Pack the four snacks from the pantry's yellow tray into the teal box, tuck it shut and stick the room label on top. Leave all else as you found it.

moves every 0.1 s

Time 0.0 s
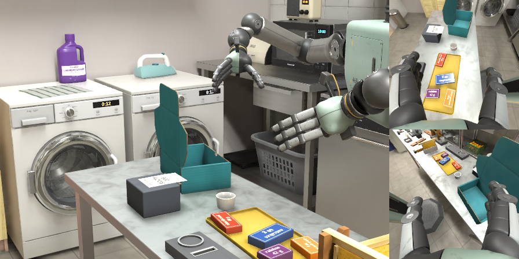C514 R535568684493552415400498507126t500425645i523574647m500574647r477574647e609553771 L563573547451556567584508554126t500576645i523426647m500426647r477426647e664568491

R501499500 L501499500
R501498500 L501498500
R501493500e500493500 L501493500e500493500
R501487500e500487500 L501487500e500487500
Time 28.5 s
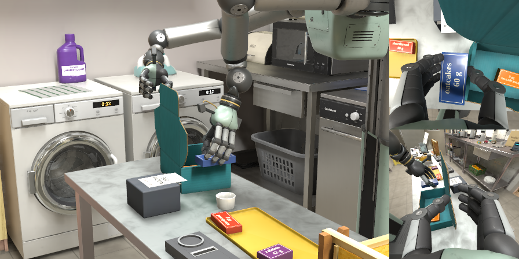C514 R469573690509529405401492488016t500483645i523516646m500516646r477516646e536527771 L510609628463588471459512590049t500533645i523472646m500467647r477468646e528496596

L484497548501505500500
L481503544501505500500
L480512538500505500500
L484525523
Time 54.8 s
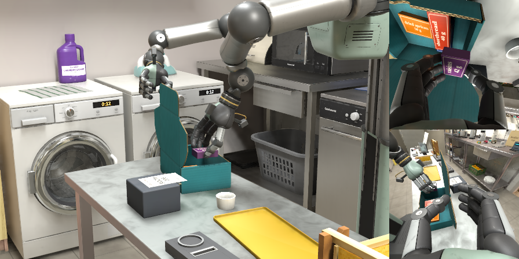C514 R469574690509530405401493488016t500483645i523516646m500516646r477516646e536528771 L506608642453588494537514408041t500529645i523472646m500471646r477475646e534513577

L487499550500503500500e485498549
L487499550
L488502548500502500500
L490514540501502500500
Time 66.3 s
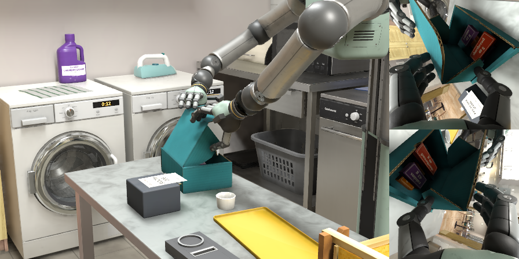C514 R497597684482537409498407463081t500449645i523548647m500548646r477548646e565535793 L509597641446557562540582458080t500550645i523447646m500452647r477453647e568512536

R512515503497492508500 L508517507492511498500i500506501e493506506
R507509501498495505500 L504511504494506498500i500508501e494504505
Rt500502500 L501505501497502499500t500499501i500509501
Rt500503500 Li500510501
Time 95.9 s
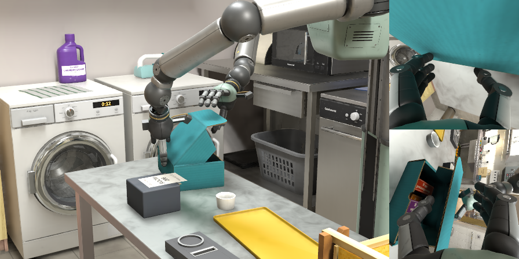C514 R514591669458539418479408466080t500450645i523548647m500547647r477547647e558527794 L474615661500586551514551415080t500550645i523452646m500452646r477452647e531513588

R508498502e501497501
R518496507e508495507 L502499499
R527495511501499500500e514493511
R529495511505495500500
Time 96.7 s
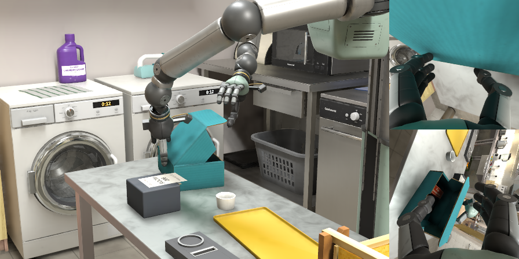C514 R528589673473555421488417446080t500450645i523548647m500548647r477547647e561517798 L474615661500586551514551415080t500550645i523452646m500452646r477452647e531513588

R502499494517484500500
R503499494517485500500
R503498494517485500500e463482474
R503499494517485500500e462481470
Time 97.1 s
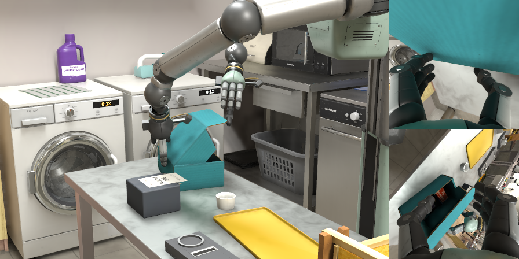C514 R529589671489573432502432426080t500450645i523548647m500548647r477547647e548511790 L474615661500586551514551415080t500550645i523452646m500452646r477452647e531513588

R503499494517485500500e462480465
R503500494516485500500e464478461
R502499494516486500500e467480460
R503499495513489500500e475484465
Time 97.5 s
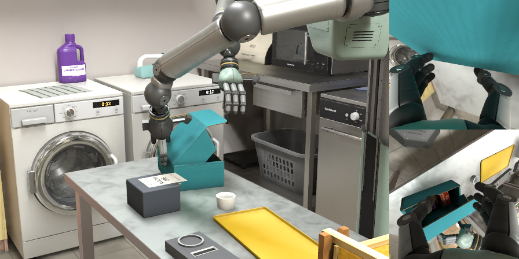C514 R529589670503587451521452415080t500450645i523548647m500548647r477547647e533502775 L474615661500586551514551415080t500550645i523452646m500452646r477452647e531513588

R503499496509492500500e483490473
R502499499505495500500
hold
hold
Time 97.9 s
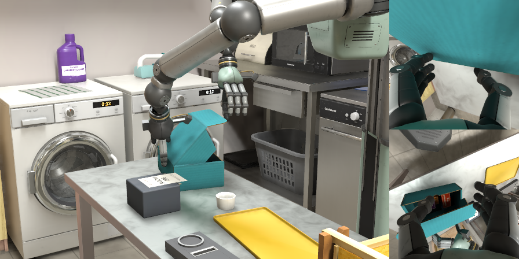C514 R530589669506591459528459413080t500450645i523548647m500548647r477547647e528499768 L474615660500586551514551415080t500550645i523452646m500452646r477452647e531513588

hold
R502500499
hold
R500499498501500495500
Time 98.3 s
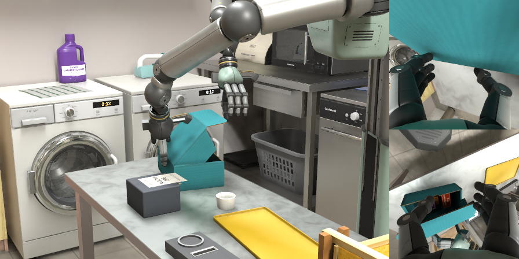C514 R530589669506591459528459413080t500450645i523548647m500548647r477547647e528499768 L474615661500586551514551415080t500550645i523452646m500452646r477452647e531513588

R496498498504500488500 L502499499
R493496497506500483500 L502499498500499500500
R493496496506500481500 L501500498500498500500
R493496497505500480500 L502500498
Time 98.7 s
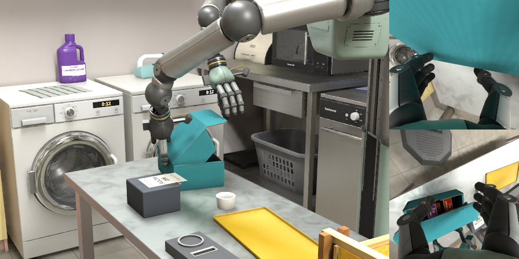C514 R528588668527590466518460410080t500450645i523548647m500548647r477547647e525498761 L474615660499586551515550415080t500550645i523452646m500452646r477452647e531513587

R494497498505500480500 L502499498500499500500
R494497498506500481500 L502498498500498500500
R494497497506500481500
R493500496505501485500 L502500498
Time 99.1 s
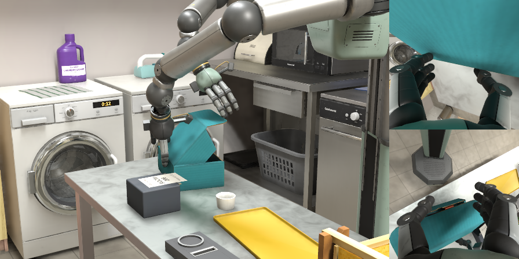C514 R525587668552581472507464407080t500450645i523548647m500548647r477547647e520499749 L474615660498586551517551415080t500550645i523452646m500452646r477452647e532513586

R492505496502500492500 L502500499
R494512498500500501500e497502489 L502499500500499501500
R499518500498500508500
R501518501496500514500 L502499501500500500500
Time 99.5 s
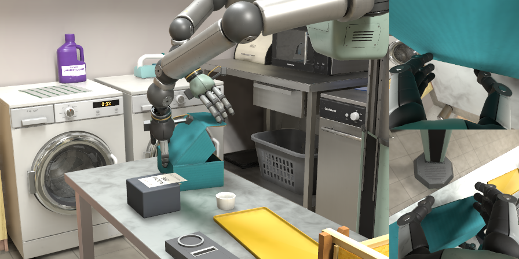C514 R522592666554580473506464407080t500450645i523548647m500548647r477548647e519500745 L474615659497586551517551416080t500550645i523452646m500452646r477452647e532513585

R500516501495500517500 L502499501i500500501
R499514500495500518500 Lt500499500
R498512499495500519500
R498511499495501519500t500501499
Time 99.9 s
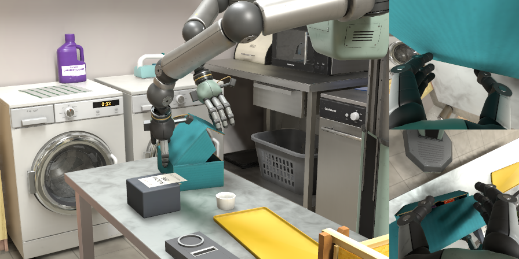C514 R521599666532589467516460410080t500450645i523548647m500548647r477548647e522503754 L474615659497586551517551415080t500550645i523451647m500452646r477452647e532513585

R498510499494501519500 Li500501500
R497510499494500520500e507504516
R495510498495500520500e506505513
R494509498495500519500t500499500 Lt500498500
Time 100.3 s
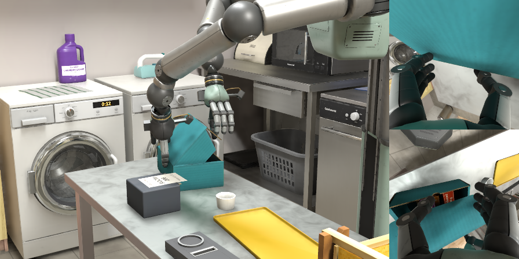C514 R519603666505591459528459413079t500451644i523548647m500548647r477549647e525505762 L474615659497586551517551415080t500550645i523452647m500452646r477452647e532513585

R494509498495500519500r500499500
R493509497494500520500
R492509497494500520500
R496506498495506511500r500499500
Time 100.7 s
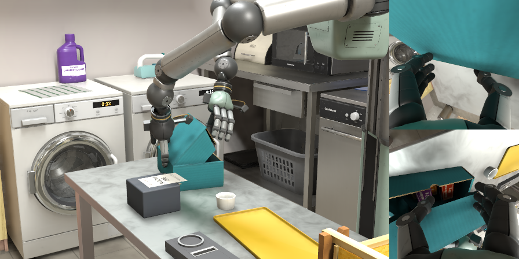C514 R515608664479585451539462416079t500451645i523548647m500548647r477548646e530513768 L474615659497586551517551416080t500550645i523451647m500452646r477452647e532513585

R505501497496515494500 L503500500500501500500i500501499
R511501497495521484500e499504496 L503500500500502500500
R513504497496521483500r500496501 L504501499500503500500i500501500
R514511499497518487500 L504502500499504501500
